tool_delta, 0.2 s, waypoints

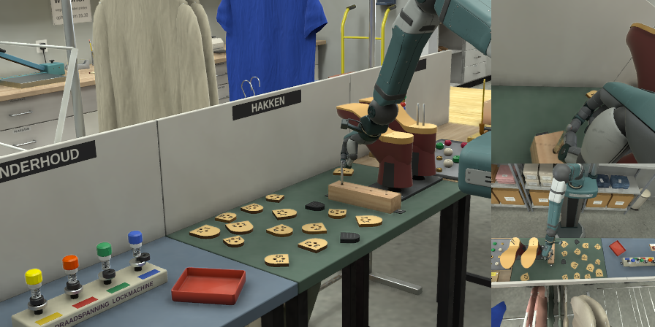R 256 549 1825, -31 95 2, -6 -4 100, 0, tips 18 36 107, 19 51 108, 7 43 65. Base. Camera 1440, -1 28 96, 100 4 0

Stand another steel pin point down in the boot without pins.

R502500495t501509495i502491494m500500499
